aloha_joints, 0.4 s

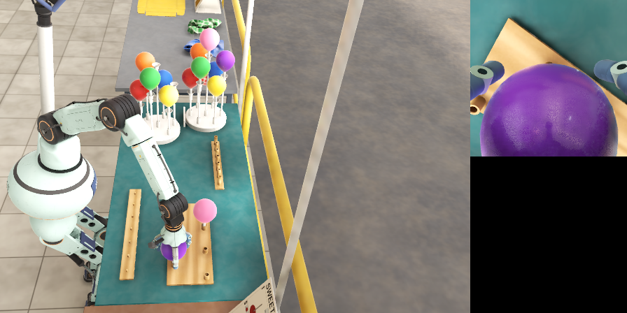R joints 52 47 88 10 40 -145, 325 -447 85, 0 0 -100, 6 100 0, 98, tips 0 -56 146, 50 29 146, -50 29 147. Torso joints 271. Base. Camera 161 -1459 1435, 25 72 -65, 96 -26 8
[0.901, 0.817, 1.543, 0.170, 0.698, -2.538, 0.69, 0.000, -0.056, 0.146, 0.050, 0.029, 0.146, -0.050, 0.029, 0.147, 0.271, 0.000, 0.000, 0.000]

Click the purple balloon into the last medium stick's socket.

[0.899, 0.835, 1.543, 0.174, 0.676, -2.541, 0.61, 0.000, -0.053, 0.146, 0.043, 0.024, 0.146, -0.044, 0.026, 0.147, 0.271, 0.000, 0.000, 0.000]
